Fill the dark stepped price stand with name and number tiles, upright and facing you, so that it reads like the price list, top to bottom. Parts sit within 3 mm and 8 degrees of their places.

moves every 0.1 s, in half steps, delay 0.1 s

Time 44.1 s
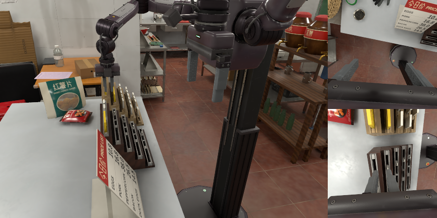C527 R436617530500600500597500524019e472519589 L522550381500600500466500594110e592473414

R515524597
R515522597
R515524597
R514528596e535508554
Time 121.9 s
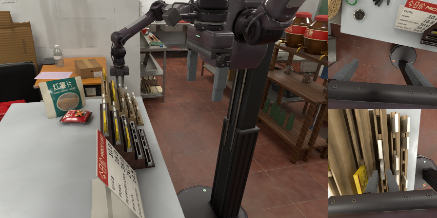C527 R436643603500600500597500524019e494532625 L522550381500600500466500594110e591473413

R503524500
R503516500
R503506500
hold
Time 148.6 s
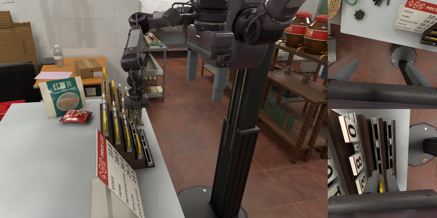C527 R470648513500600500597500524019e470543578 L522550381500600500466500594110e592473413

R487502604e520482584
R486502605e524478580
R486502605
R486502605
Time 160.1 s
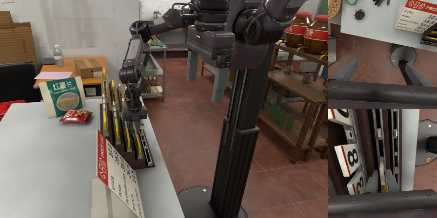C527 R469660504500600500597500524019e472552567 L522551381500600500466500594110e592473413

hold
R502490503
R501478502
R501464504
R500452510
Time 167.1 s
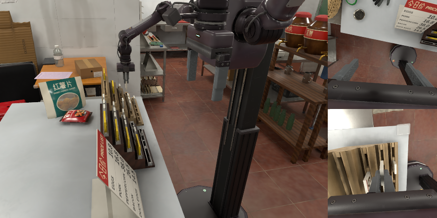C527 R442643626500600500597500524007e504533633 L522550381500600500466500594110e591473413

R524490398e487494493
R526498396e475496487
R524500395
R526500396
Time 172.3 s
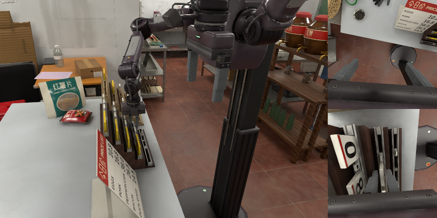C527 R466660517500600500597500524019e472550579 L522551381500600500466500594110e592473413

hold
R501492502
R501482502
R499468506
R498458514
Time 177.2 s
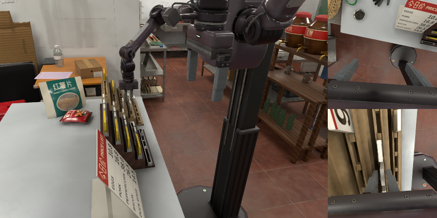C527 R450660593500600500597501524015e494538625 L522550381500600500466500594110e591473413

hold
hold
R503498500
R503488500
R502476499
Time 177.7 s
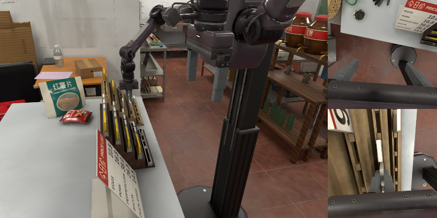C527 R450660593500600500597500524007e494538625 L522550381500600500466500594110e591473413

R502462499
R503450500e507480509
R502436499
R504428492
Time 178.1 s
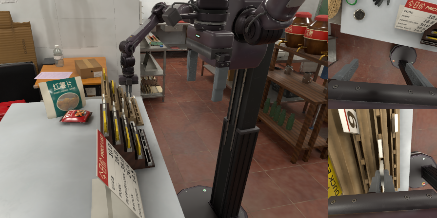C527 R450650593499600500597501524007e497535627 L522550381500600500466500594110e592473413

R510432467
R514444441
R518472420
R521500407
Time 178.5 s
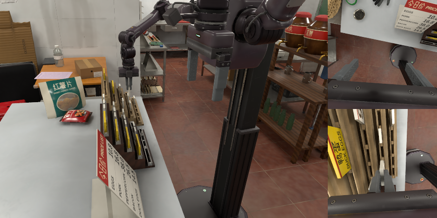C527 R452637583499600499597501524007e499531630 L522550381500600500466500594110e591473413

R522516404
R520522406e443510443
R520524408
R521524410
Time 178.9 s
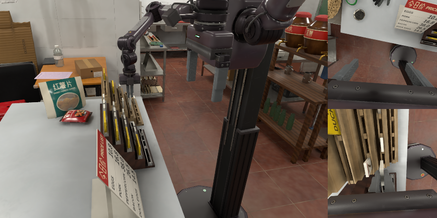C527 R456641562500600500597500524007e489533620 L522550381500600500466500594110e591473413

R523526409
R521526413
R516528424
R515528438e473520440
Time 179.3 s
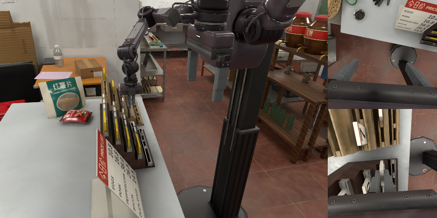C527 R460647542500600500597500524007e479539605 L522550381500600500466500594110e592473413

R511526459
R506522475
R506516488
R503510498
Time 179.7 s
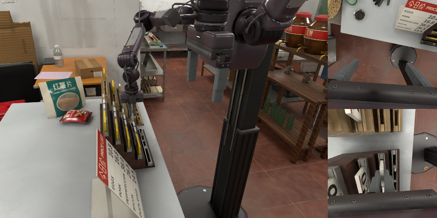C527 R462653533500600500597500524007e475543595 L522550381500600500466500594110e592473413

R501506502
hold
R501498502
hold
hold
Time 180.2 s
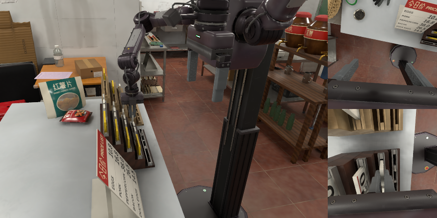C527 R462654533500600500597501524007e474544594 L522550381500600500466500594110e592473413

hold
hold
R501500504
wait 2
R501498502
hold
R501500502
R500506500
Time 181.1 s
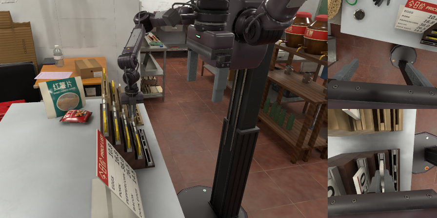C527 R462654533500600500597501524007e474544595 L522550381500600500466500594110e592473413

R500510500502498499500
R501510502
R502510503500500500500
R502510503
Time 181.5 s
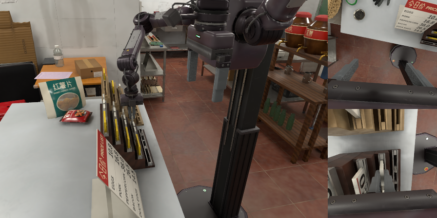C527 R462657533500600500597500524007e474545593 L522550381500600500466500594110e592473413

R501508502
R501508502
R501510502
R501510502
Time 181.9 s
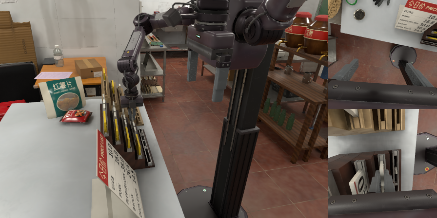C527 R462659533500600500597500524007e474546593 L522550381500600500466500594110e592473413

R501508502
hold
hold
R502500503500500500512
hold
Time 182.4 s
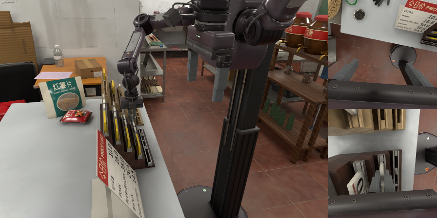C527 R462660533500600500597500524007e474547592 L522550381500600500466500594110e592473413

hold
hold
hold
hold
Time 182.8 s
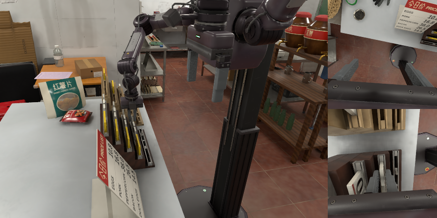C527 R462660533500600500597500524019e474547592 L522550381500600500466500594110e592473413

R501494502
R501484502
R500468503
R499454506
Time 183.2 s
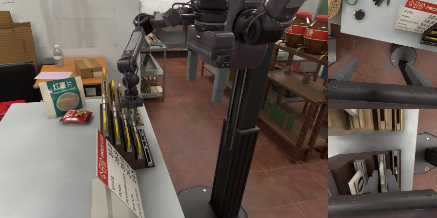C527 R462658533500600500597500524019e474546593 L522550381500600500466500594110e592473413

R496442511
R488436524e504462528
R479434542e510458538
R467440561e518460549
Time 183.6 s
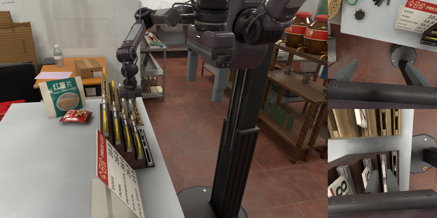C527 R460645536500600500597500524019e475540598 L522550381500600500466500594110e592473413

R458452576
R454464584
R452474588
R451478587
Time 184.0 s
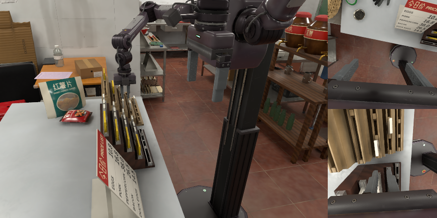C527 R450635553500600500597500524019e481533610 L522550381500600500466500594110e592473413

R452478585
R452476585
R452478585
R451478587e507488512
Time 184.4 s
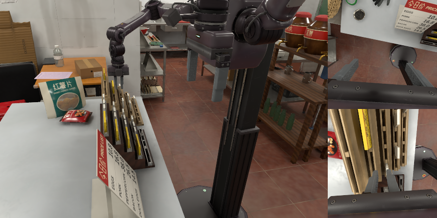C527 R439630572500600500597500524019e487530618 L522550381500600500466500594110e592473413

R456482583e505488506
R463488570
R470498556
R478506540
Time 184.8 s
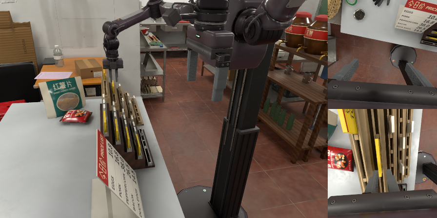C527 R429627589500600500597500524019e489528621 L522550381500600500466500594110e592473413

R488510524
R496510511
R500506503
R503502500
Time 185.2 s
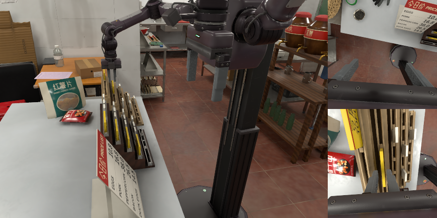C527 R426629594500600500597500524019e489529620 L522550381500600500466500594110e592473413

hold
hold
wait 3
R503498498
hold
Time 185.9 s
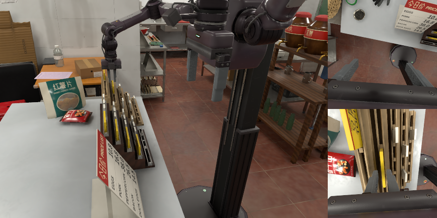C527 R426630594500600500597500524019e489529620 L522550381500600500466500594110e592473413

hold
hold
R504506502
R504516502
R504524502
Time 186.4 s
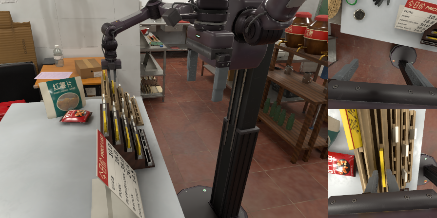C527 R426631594500600500597500524019e488530620 L522550381500600500466500594110e592473413

R503528500
R503524500
R503516500
hold
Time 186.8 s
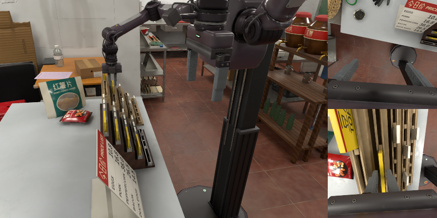C527 R427636594500600500597500524019e487532619 L522550381500600500466500594110e592473413

hold
hold
R502498499498500501481
hold
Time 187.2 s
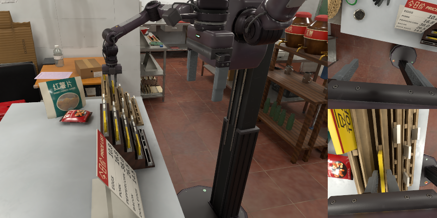C527 R427637594500600500597500524019e487532619 L522550381500600500466500594110e592473413

hold
hold
hold
hold
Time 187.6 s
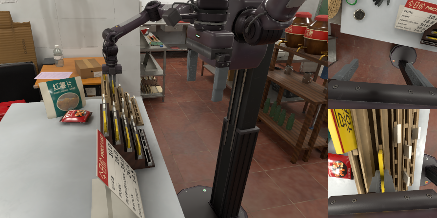C527 R427637594500600500597500524007e487532619 L522550381500600500466500594110e592473413

R503492500
R503482500
R503466500
R506452498
R512444483
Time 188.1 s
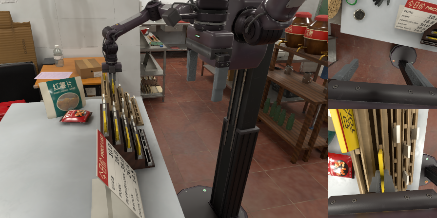C527 R427634594500600500597500524007e489531620 L522550381500600500466500594110e592473413

R523440464
R533452441e499482498 Le492498499
R544478420
R553502408
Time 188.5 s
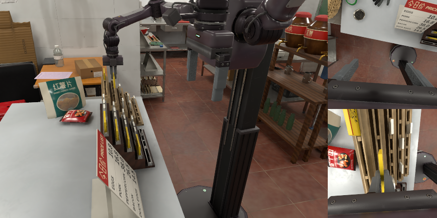C527 R431622586499600500597501524007e491527623 L522550381500600500466500594110e592473413

R554516407
R551520407
R551522407e464508460
R553522408e460506452
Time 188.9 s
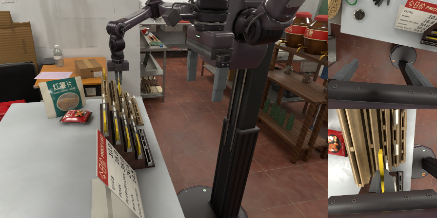C527 R442625566500600500597500524007e487529618 L522550381500600500466500594110e591473413

R554522410
R551522409
R550522408500500500500
R553522408
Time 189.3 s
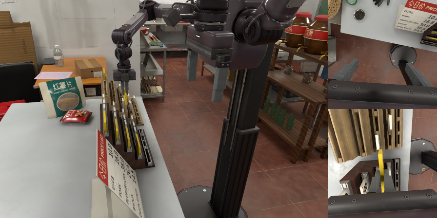C527 R453630545500600500597500524007e479531608 L522550381500600500466500594110e592473414

R551522409e467518422
R551522409e472520418
R551522409e477522412
R554522410
